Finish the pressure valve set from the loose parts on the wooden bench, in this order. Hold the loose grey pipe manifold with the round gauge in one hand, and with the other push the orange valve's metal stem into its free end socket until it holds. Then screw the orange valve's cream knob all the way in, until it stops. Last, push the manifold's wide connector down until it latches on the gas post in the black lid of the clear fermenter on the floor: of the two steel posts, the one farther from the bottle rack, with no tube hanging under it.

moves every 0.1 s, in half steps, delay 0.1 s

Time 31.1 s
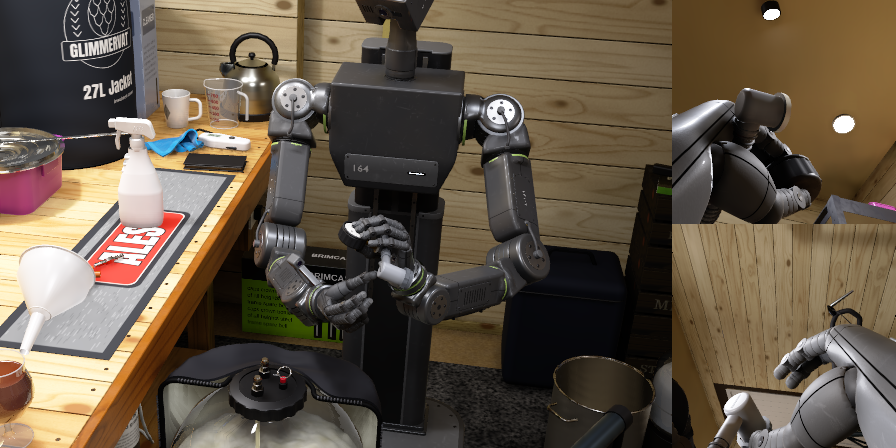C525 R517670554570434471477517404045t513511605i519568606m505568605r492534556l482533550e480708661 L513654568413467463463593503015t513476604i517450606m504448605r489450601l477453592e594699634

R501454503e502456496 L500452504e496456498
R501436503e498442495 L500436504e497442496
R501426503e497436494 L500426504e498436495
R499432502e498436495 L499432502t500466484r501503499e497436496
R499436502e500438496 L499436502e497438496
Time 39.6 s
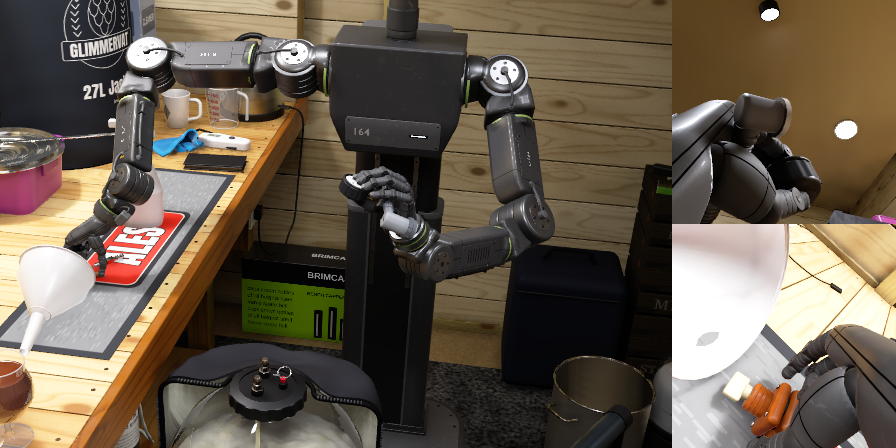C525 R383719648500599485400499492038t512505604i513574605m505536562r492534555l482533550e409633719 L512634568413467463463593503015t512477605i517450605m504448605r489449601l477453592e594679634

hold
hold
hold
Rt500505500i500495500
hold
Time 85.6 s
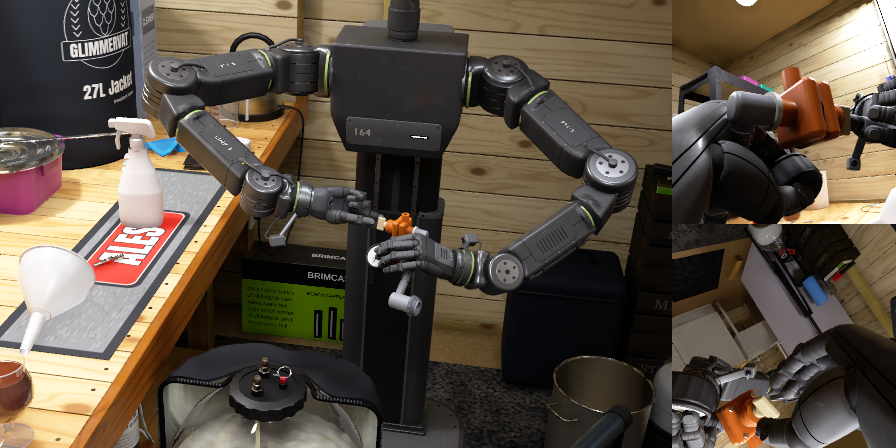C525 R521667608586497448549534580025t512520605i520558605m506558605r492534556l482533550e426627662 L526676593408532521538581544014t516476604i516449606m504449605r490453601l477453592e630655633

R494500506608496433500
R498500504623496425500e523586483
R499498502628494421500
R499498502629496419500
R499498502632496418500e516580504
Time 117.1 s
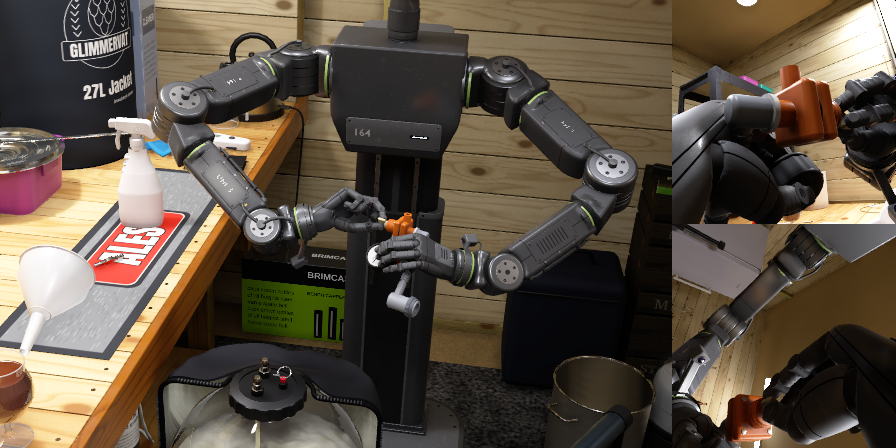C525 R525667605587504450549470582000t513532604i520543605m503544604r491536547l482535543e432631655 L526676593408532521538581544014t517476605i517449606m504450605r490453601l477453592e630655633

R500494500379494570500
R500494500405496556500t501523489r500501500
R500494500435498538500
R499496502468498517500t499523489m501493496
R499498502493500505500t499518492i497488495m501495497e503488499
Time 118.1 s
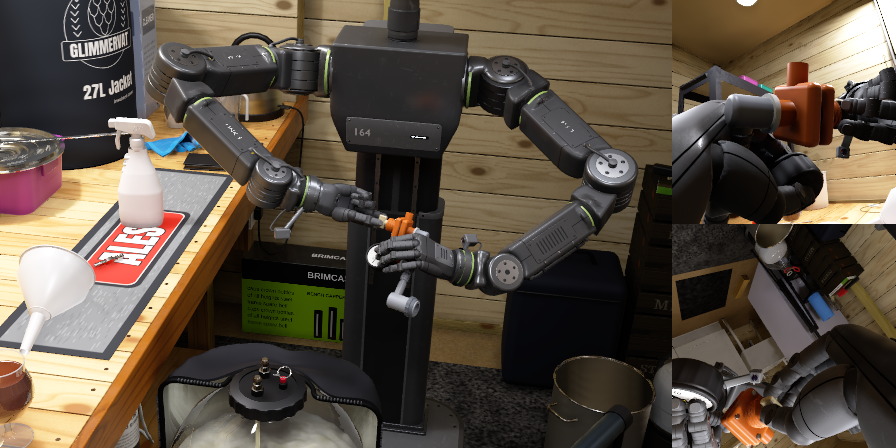C525 R524666605587504450543543579003t514530604i520546606m504544604r491536547l482535543e431619658 L526676593408532521538581544014t517476605i517449606m504450605r490453601l477453592e630655633

Rt499494500i500507500m499506500r500499501l500500501
Rt499493500i500510499m501508500r500498503l501498502
Rt499496501i500508500m502508501r500498505l500498504
Rr500500504l500499503
R500498504t499498500i500503500m501504501r500500502l500500502
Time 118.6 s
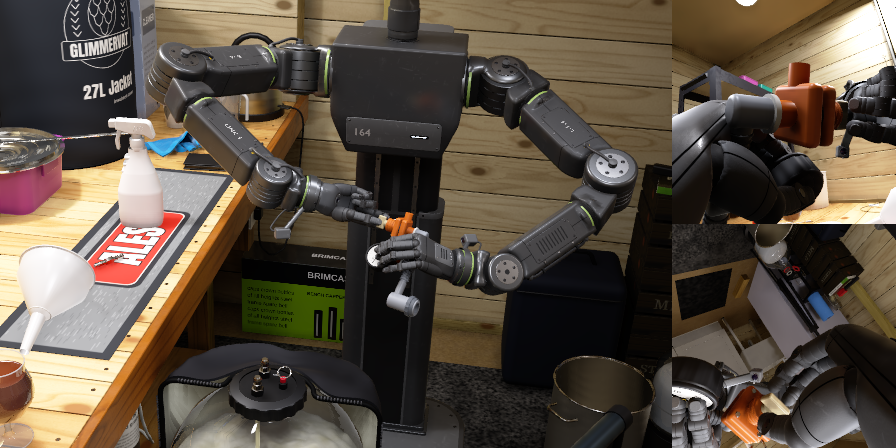C525 R525666605587504450543543579018t513523604i520555605m504553604r491534550l482533545e431619657 L526676593408532521538581544014t517476605i517449606m504450605r490453601l477453592e630655633

R494498508t500497500i500502500m501504500r500500502l501500501
R485498512501500498500l501500501
R477498517505500496500l500500501
R474498520510500494500r500500502l500500501
R480498517l500500501 Lt501466483i499523489m500503499r500504498
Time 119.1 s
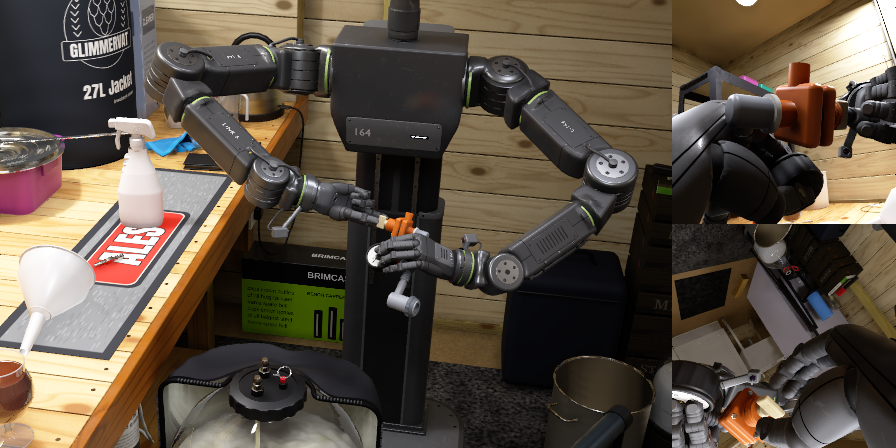C525 R523666606587504450544543579025t513521605i520558606m505558605r491534553l482533548e430619659 L526676593408532521538581544014t517476605i517449606m504450605r490453601l477453592e630655633

Rl500500501
Rr500500501l500500501
Rl500500501
Rl501500501
hold
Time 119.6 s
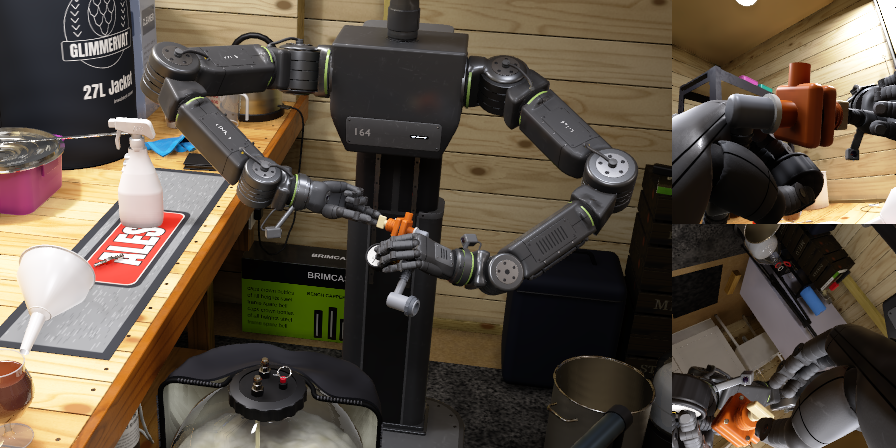C525 R520666608587504450545538581025t513520605i520558606m505558605r492534555l482533549e428619661 L526676593408532521538581544014t517476605i518449606m504450605r490453601l477453592e630655633

R499498502t500498500i500503500m500502500
R502498501502500501500t500492500i500508500m500508500
R504496497503498504500t500487500i500513500m500513500
R509496496504498505500i500511500
R514496494503496506500
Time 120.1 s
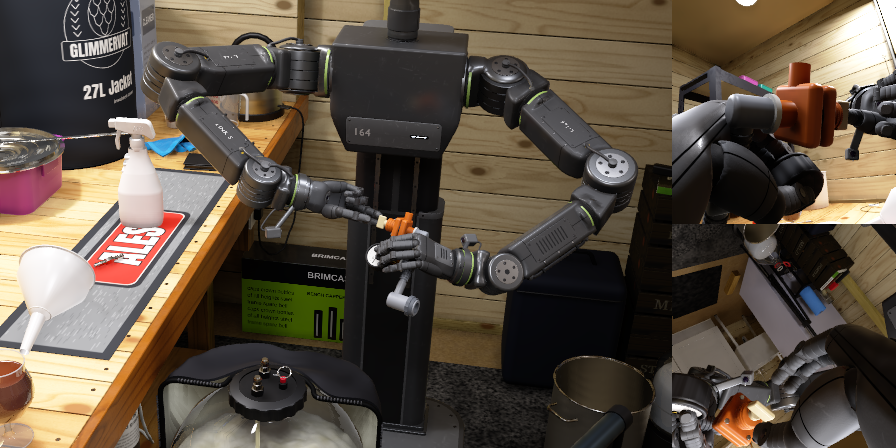C525 R520666608587505451544538581038t513514605i520565606m505565605r492534555l482533550e428619660 L526676593408532521538581544014t517476605i518449606m504450605r490453601l477453592e630655633

R518496491504498505500
R521498491
R523500490
R524502488
R527502487
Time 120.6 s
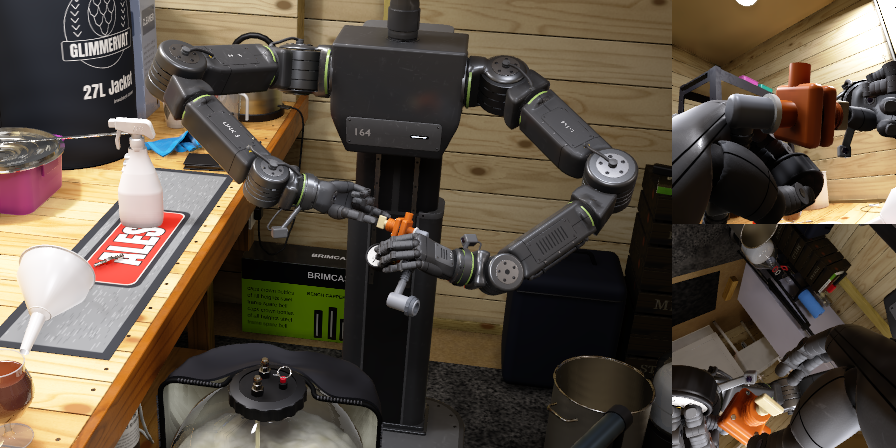C525 R524666606587508452542537583052t513507605i520571606m505572605r492534555l482533550e432618657 L526676593408532521538581544014t517476605i518449606m504450605r490453601l477453592e630655633

R530500486
R530500486
R528500490e526500477
R521500491
R514500494
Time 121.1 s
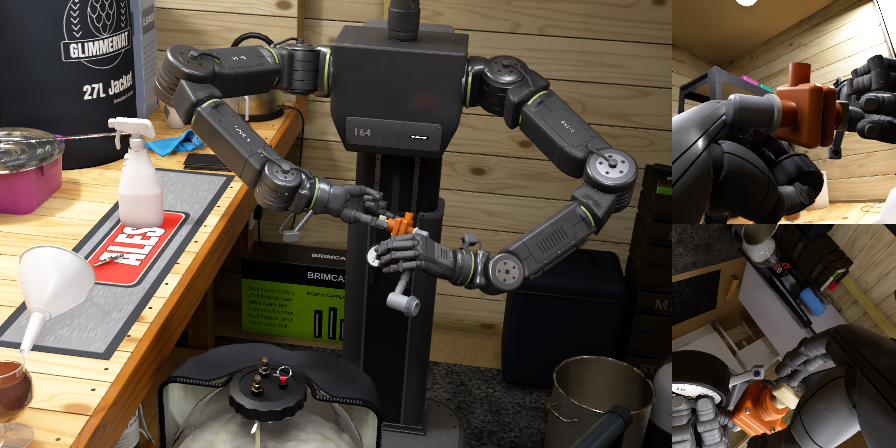C525 R529666603587508452542537583052t513507605i520571606m505572605r492534555l482533550e437618653 L526676593408532521538581544014t517476605i518449606m504450605r490453601l477453592e630655633

R508500498
hold
hold
hold
Rt500506500i500496500m500495500 Lt502466483
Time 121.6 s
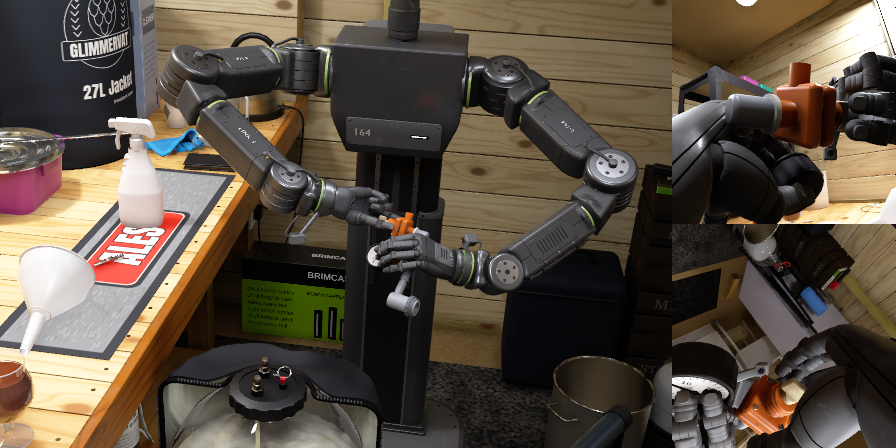C525 R531666602587508452542537583052t513507605i520571606m505572605r492534555l482533550e437618652 L526676593408532521538581544014t517476605i518449606m504450605r490453601l477453592e630655633

hold
Rm500495500
Rt500504500i500495500m500495500
Rt500504500i500495500m500495500
Rt500504500i500495500m500495500
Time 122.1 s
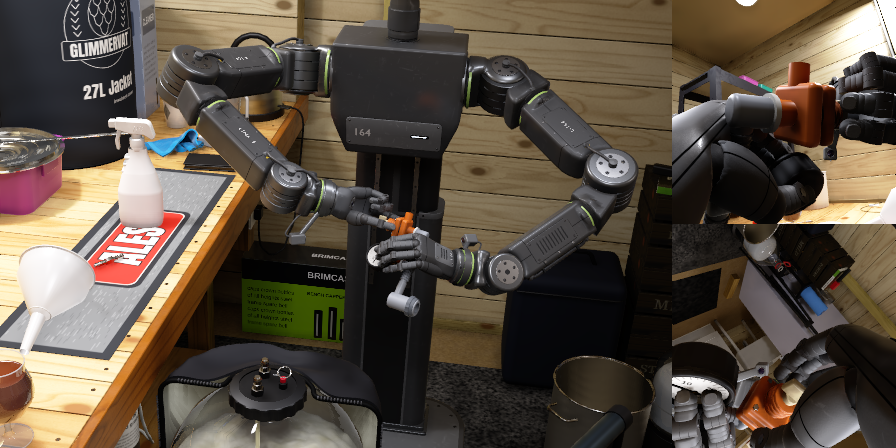C525 R531666602587508452542537583039t513514605i520566606m505565605r492534555l482533550e437618652 L526676593408532521538581544014t518476605i518449606m504450605r490453601l477453592e630655633

Rt500504500i500494500m500495500
Rt500501500i500494500m500495500
Ri500498500m500499500
Rt501515497i500493498m500495498r500500499l500500499
Rt502529491i499488496m499489496r500500497l500500498
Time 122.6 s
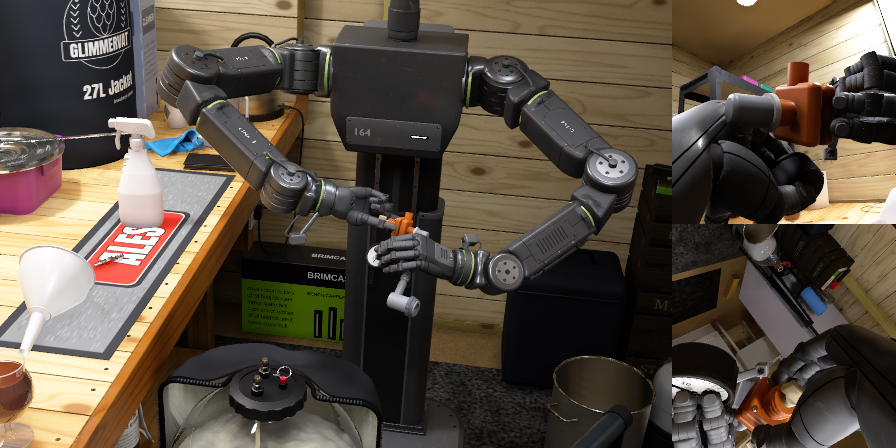C525 R531666602587508452542537583034t513515605i520561606m505561605r492534555l482533550e437618652 L526676593408532521538581544014t518476605i518449606m504450604r490454601l477453592e630655633

Rt503536486i498482495m499484494
Ri498482495m499484494l501500498
Rt503534486i498481494m500482493r500500498l501501498
Rr500500498
Rr500500498l500500498
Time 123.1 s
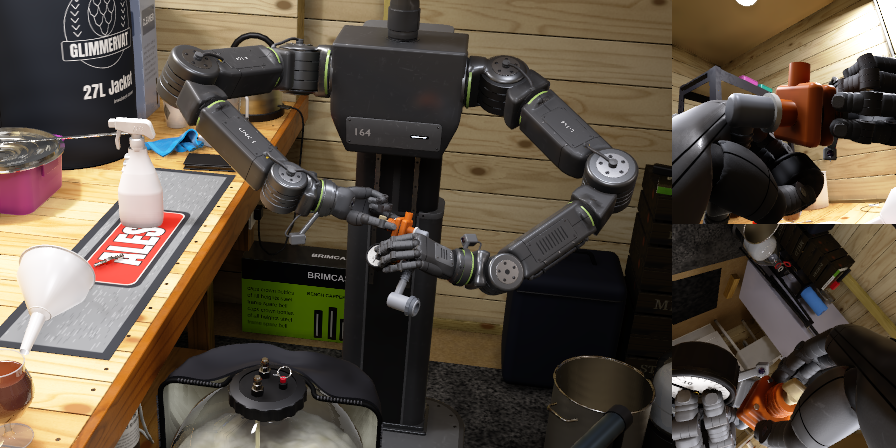C525 R531666602587508452542537583030t513518604i520561605m506561605r492534552l483533547e437618652 L526676593408532521538581544014t518476605i518449606m504450604r490454601l477453592e630655633

hold
Rr500500498l500500498
hold
R501500503
R504500502496502498500t504534486r500501498l500501499
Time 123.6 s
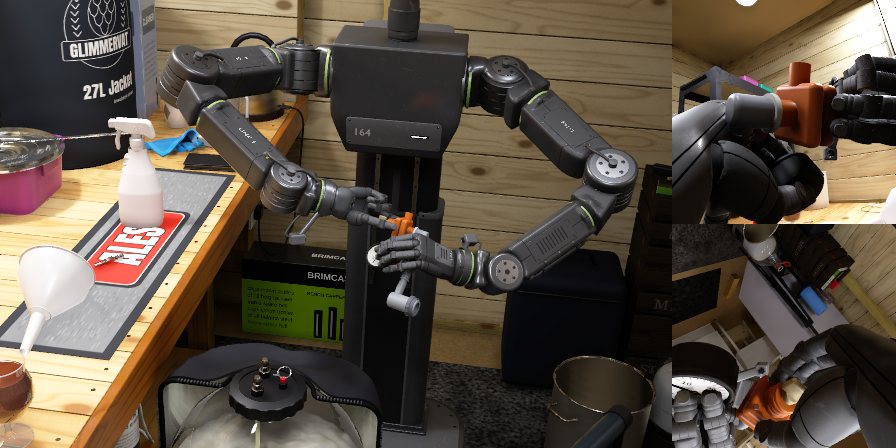C525 R531666602587508452542537583030t513518604i520561605m506561605r492534549l482533544e437618652 L526676593408532521538581544014t518476605i518449606m504450605r490454601l477453592e630655633

R506502501496504495500
R509502500495504493500
R513504498495504493500
R514502496
R514500494
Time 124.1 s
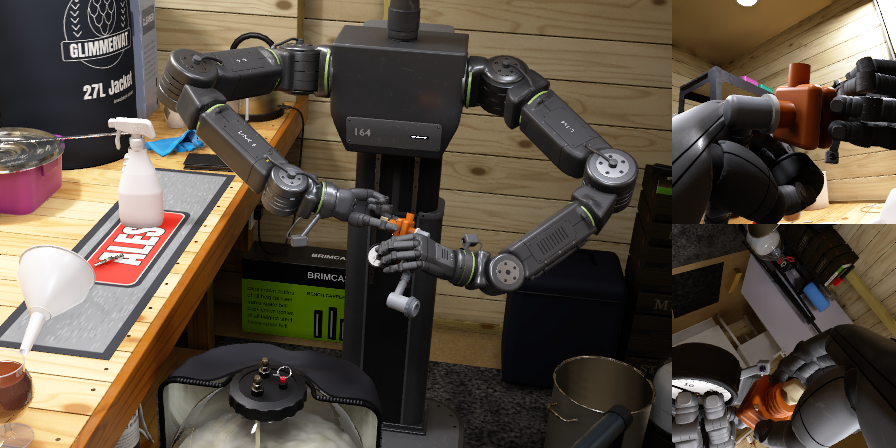C525 R532667601587505450545538581030t513518604i520560605m506561605r492535548l482534543e437621652 L526676593408532521538581544014t518476605i518449606m504450604r490454601l477453592e630655633

R514500494
R514498496
hold
hold
hold
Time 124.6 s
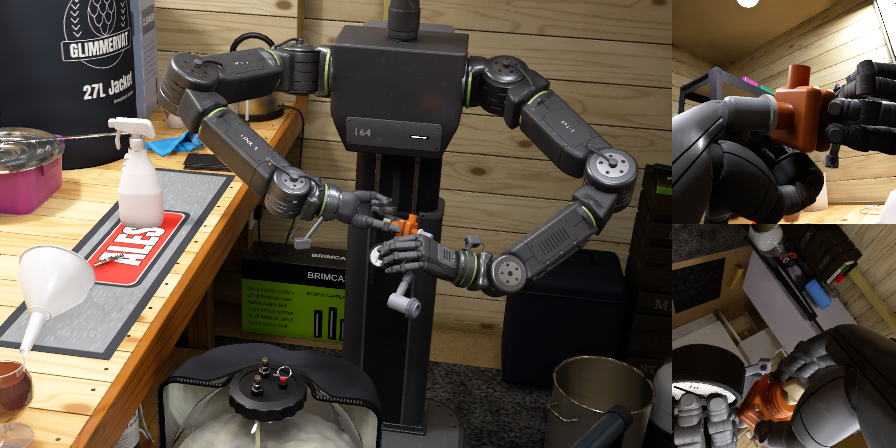C525 R533667601586503449546538580030t513518604i520560605m506560605r492535548l482534543e437622651 L527676593408531522538581544014t518476605i518449606m504450604r490454601l477453592e630655633

R504498500
R501498503 Lm500504498
R497498505
R494498508
R492498507
